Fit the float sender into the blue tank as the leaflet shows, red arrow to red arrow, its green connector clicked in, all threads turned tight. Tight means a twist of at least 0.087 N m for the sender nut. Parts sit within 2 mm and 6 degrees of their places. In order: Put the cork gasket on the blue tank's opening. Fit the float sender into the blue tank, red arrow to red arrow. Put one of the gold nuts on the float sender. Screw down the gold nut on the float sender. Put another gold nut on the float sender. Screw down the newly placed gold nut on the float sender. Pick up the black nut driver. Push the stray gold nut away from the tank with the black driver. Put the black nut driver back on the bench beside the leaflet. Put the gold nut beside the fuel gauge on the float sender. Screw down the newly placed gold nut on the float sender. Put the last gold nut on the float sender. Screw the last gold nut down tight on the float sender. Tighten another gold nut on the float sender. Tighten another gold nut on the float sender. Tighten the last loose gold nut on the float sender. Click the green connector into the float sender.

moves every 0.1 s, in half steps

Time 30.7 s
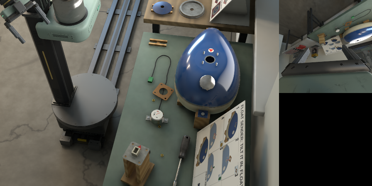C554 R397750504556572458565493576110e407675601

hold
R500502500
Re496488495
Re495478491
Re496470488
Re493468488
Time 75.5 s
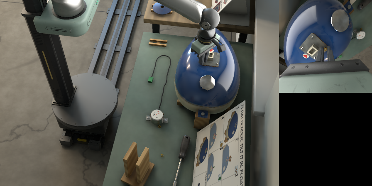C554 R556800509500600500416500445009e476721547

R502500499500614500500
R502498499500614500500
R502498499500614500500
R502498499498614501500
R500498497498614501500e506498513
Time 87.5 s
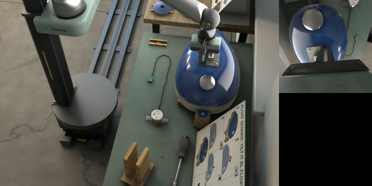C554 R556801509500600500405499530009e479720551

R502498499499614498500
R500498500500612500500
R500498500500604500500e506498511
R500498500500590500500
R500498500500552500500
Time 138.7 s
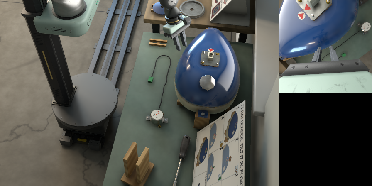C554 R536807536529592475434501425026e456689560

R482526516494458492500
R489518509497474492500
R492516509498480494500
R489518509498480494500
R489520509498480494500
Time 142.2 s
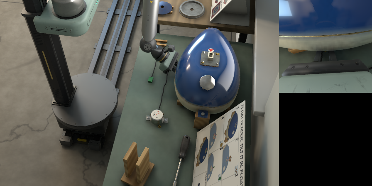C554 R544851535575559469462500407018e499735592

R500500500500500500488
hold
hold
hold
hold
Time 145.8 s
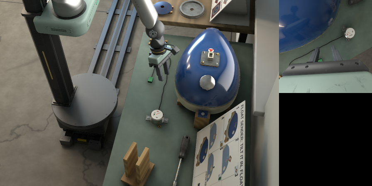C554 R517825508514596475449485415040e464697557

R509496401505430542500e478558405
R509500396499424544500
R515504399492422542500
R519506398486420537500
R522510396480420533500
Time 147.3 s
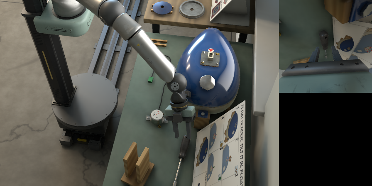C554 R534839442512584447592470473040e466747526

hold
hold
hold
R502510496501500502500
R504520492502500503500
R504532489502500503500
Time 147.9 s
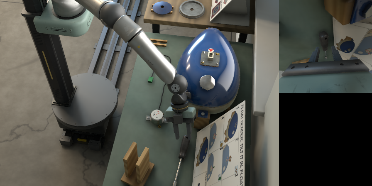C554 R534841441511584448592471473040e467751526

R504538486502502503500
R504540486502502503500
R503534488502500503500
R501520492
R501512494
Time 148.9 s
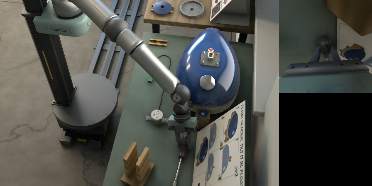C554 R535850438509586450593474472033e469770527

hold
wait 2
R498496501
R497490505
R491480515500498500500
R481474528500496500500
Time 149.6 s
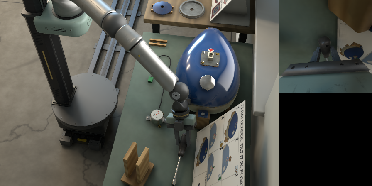C554 R534847440509586450593474473033e468762526

R469464545500490500500
R460460559500486500500
R452458574501482502500e477370516
R449460587502478503500e476376527
R448460592502474503500e482386542
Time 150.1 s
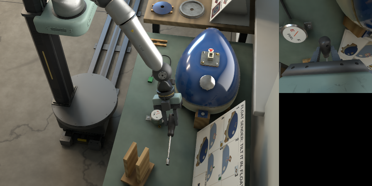C554 R521836460517586452596474489033e462726529

R453464596502472503500e491400553
R456466599501472504500e501410566
R457466600501472504500
R463472601502472503500
R467474597501472504500e556456622
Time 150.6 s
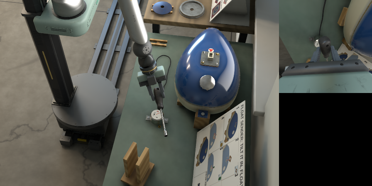C554 R509827487527588460596477515033e465702551

R469474599501474504500e541462613
R467474603500472503500e519464598
R470476603500472503500e504464586
R473480608498474504500e497466579
R476482608499476506500e490466574
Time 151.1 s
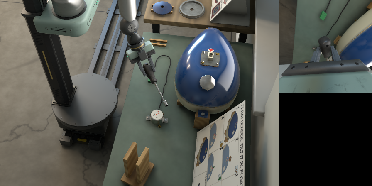C554 R500820516534588468590479538033e470692578

R477486610501476504500e486470572
R481490612500478503500
R484494612500480503500
R491500611501482504500
R497506609500486503500
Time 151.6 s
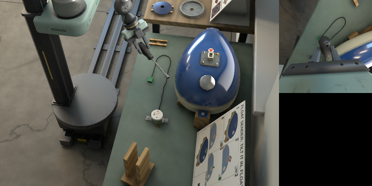C554 R496819547537590475582482555033e466685599

R504514609500488503500
R513522607500490503500
R524532598500494503500
R535542592500496503500
R545554579
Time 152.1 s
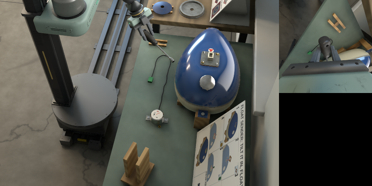C554 R502828575536591477578485560033e468691622

R554562565
R555560551
R549552536500502500500
R536538520
R526526510
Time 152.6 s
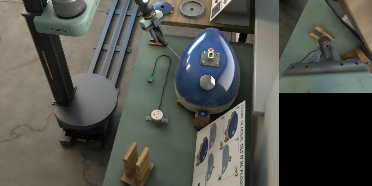C554 R515842585535591477579485559033e477706633

R514512504
hold
R500500500
hold
hold
R503500498
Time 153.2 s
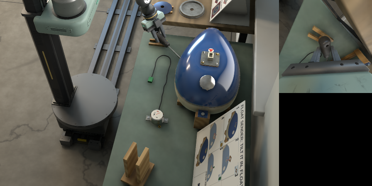C554 R516843586535591477579485559033e479708634

R508500494499502498500
R517504486500506500500
R526508482500506500500
R532508480500506500500
R532508480500508500500
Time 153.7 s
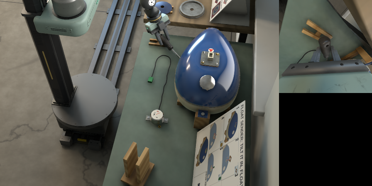C554 R521844582534591475582485556033e482709629

R531508478500508500500
R529508479499508498500
R526508482499508498500
R526506482500508500500
R524506481500506500500
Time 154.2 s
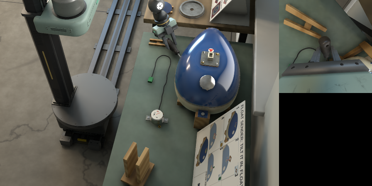C554 R529847576532591473586485549033e486712623

R519504482499506498500
R517504486499510498500
R515504490500516500500
R511504494500524500500
R507502499500534500500
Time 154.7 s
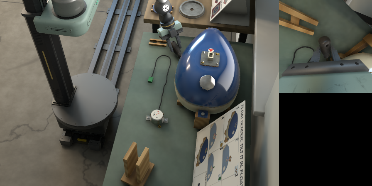C554 R534848573528591468592484537033e488715621

R507502502500540500500
R506502501500542500500
R506500501503542500500
R506498501503542500500
R507496499500534500500
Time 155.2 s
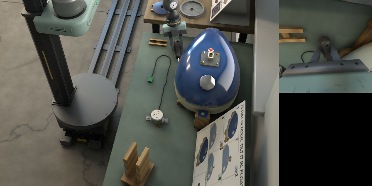C554 R536848573513591461599485497033e489718624

R506490501499526498500
R500480500500516500500
R496472501498506501500
R488466502
R481462502
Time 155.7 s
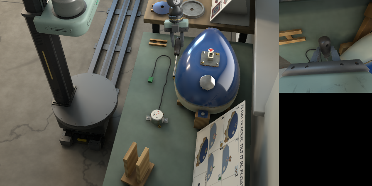C554 R535843573508591459598485484033e487715625

R481466502500500500500
R487478503
R493488501
hold
hold
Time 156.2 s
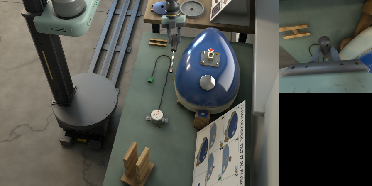C554 R532837574508591459598485484033e484709625

R492494493
R485486484
R474476467
R463470450499502498500
R454462432
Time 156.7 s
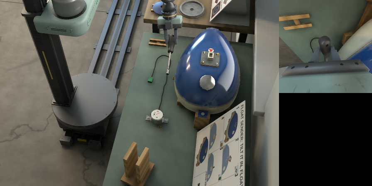C554 R526832567508591459597484484033e481704621

R450458417497502500500
R455460408497504500500
R463464402497504500500
R471470396496504498500
R478476392498504497500e495490433
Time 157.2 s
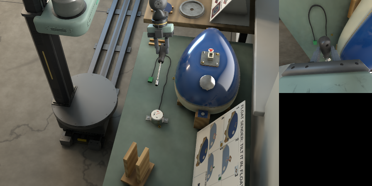C554 R515822540508590457597482481033e477695605

R487484390498504497500
R493488388496504498500
R499494389496506498500
R503498388496506498500
R509504386495504497500
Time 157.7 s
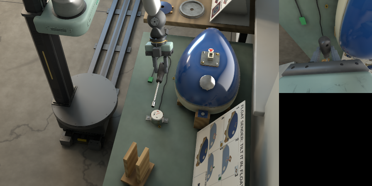C554 R514820509508589454595480477033e477697583

R514508389496504495500
R518514391498504497500
R521520391496504498500
R526526395495504497500
R530530397
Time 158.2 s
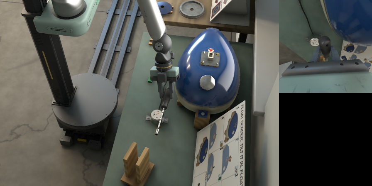C554 R519825478508587452594477474033e478710560

R532536398498504497500e507578431
R534542401498504497500
R539548408496502498500
R537552412496502498500
R538554422
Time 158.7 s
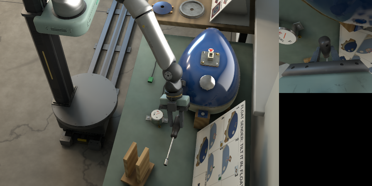C554 R529837451508586450593475471033e478736540

R535552434
R528548452
R521540465
R514526482
R507518492
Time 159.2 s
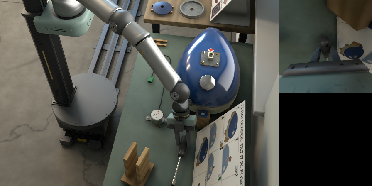C554 R535849439508586450592475472033e474765532

R503508498
R500506497
R502502499
hold
hold
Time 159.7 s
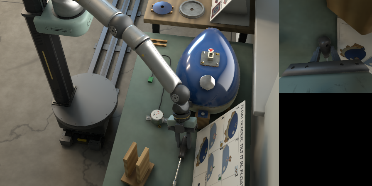C554 R535850438508586450592474472033e473769531

hold
R500500500500500500510
R500500500500500500508
hold
hold
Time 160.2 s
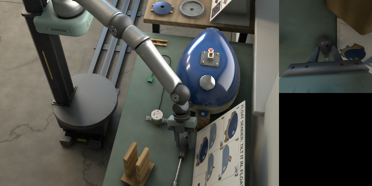C554 R535850438508586450592474472041e473769531

R500498500
R500494503
R499488506
R494480512502504499500
R491470517504508499500
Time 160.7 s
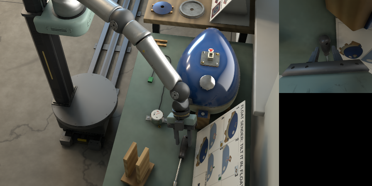C554 R534847440508586450592474470041e475763532

R483462526512520498500
R474464531520534497481
R465470536529550492500
R460478539538562487500
R462484543541568481500
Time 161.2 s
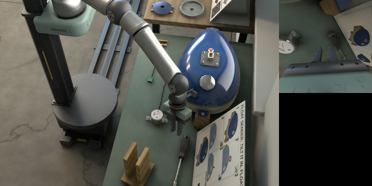C554 R526838449499596473567481428022e473751531

R463488540541572475500
R465494540538574470500
R466498537531572468500
R467498536523560471500
R471500531517546476500
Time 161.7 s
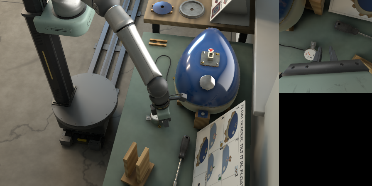C554 R516837460518598497507496400022e462735526

R479502522511530481500e473460496
R484504512505516491500e484476500
R492502506502506496500e493490498
R497502502
hold
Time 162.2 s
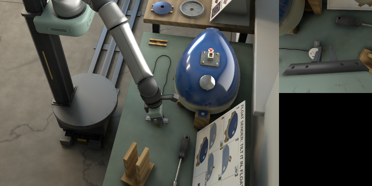C554 R513838463524597499495500400022e458729525

hold
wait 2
R500502500501508502494
R499504498502518506500
R499508498505530509500
R498512501506542511500
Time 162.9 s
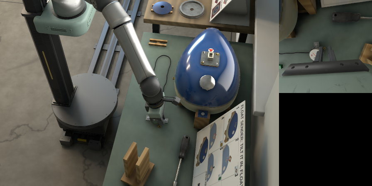C554 R513839462519598498477502403016e461730527

R496516501507552515500
R497514500508556517500
R496516501507556515500
R496520501506552513500
R498524504504542512500
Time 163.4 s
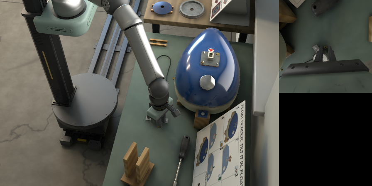C554 R512844463504600498433501426016e470738531

R498528504505530509500
R497530502504520505500
R496530501501512502500
R497524502501506502500
R500518503
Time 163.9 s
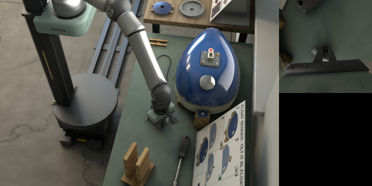C554 R512851464500600500423500437016e472747531

R498516501
R498512501
R498508501
hold
hold
R501502502500500500490
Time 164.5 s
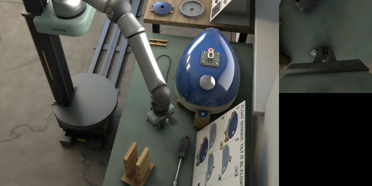C554 R511853464500600500423500437016e472748531

hold
hold
hold
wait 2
R500498500
R500492497
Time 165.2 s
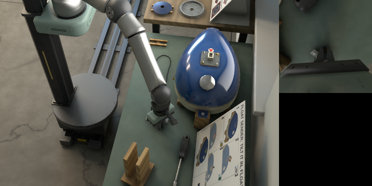C554 R511853464500600500423500437009e473748531

R502476496
R503462498
R508446504500498500500
R514432512500494500500
R521418524500490500500
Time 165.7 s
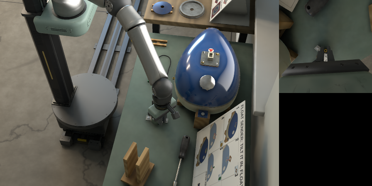C554 R513841464500600500424500435009e473739533

R527414537500484500500
R533414551500478500500
R537416560501470502500
R541418565501466502500
R546420568500462500500
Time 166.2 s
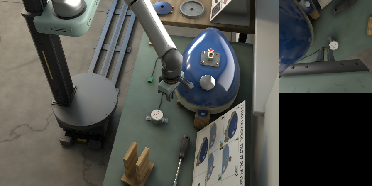C554 R523817479500600500442500419009e474720545

R549424571500460500500
R548428574501460502500
R551432574501460502500
R555436576500460500500e509470547
R559444578500462500500
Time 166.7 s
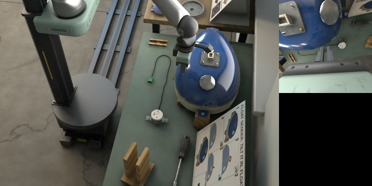C554 R537797499500600500477500403009e475707558

R564452577500466500500
R566468573500472500500
R566486567502476499500
R559500555500484500500
R547510540500490500500
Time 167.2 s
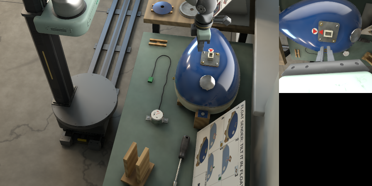C554 R554790519500600500502500400009e480709566

R533516525
R522516511500498500500
R511510504
hold
hold
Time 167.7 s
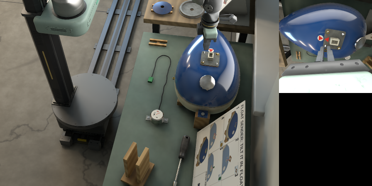C554 R559793522500600500505500400009e483713567

R500506500
R500514500
R500522500
R499524498
R499522498
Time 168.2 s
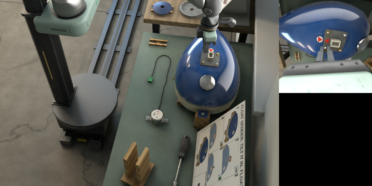C554 R559798522500600500505500400009e484715567

R500516500
R501510502
R500510500
R500504500502500499504
R499502498500502500500
